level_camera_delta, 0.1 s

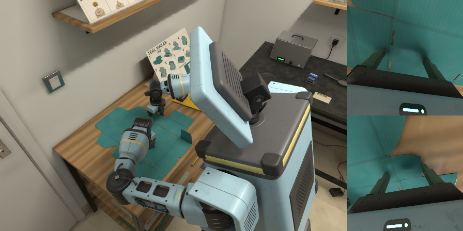R -91 984 937, -2 100 -3, 59 4 81, 86. L -133 988 697, -1 100 1, 59 0 81, 102. Base. Camera 1802, 1 72 70, 100 -1 0

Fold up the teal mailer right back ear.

R494487492498499501499 L500510500501500500500 B500500500
